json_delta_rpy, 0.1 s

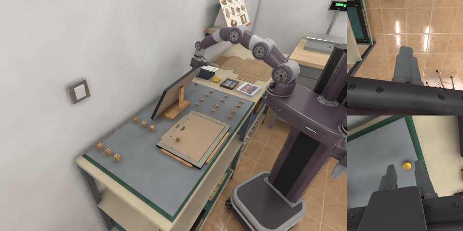R 220 -740 88, 4 -13 -99, -96 -27 -1, 34. L 313 255 180, -1 0 -100, -26 97 0, 0. Base. Camera 1001 355 758, -38 -69 -62, -88 48 0

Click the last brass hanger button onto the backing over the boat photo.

{"right": {"position": {"x": -1.0, "y": 4.2, "z": -9.9}, "rotation": {"roll": -0.2, "pitch": 0.1, "yaw": 0.3}}}
